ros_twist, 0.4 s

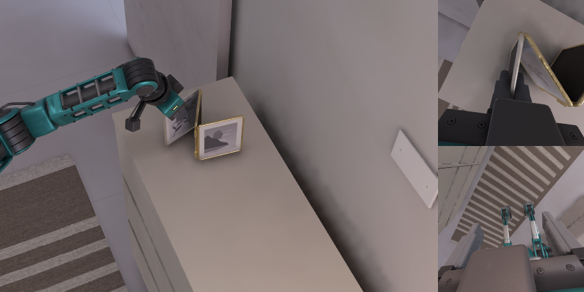R 484 1 271, 0 0 -100, 0 -100 0, 94. L 284 751 103, 19 41 -89, 88 -47 -3, 11. Camera 712 -211 1373, -19 57 -80, 93 36 3

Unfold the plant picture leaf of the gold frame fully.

right_twist: {linear: {x: 0.000, y: 0.000, z: 0.000}, angular: {x: 0.00, y: 0.00, z: 0.00}}
right_gripper: {position: 0.094}
left_twist: {linear: {x: -0.036, y: 0.026, z: 0.002}, angular: {x: -0.02, y: 0.02, z: -0.67}}
left_gripper: {position: 0.000}
